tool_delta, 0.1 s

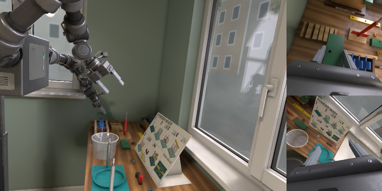R -127 117 868, 65 70 28, 74 -50 -46, 90. L -286 422 1531, 59 80 15, 25 0 -97, 53. Base. Camera 580, 2 16 99, 100 -10 0

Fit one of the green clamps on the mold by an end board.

R500500501 L477494501500500500490 B500500500
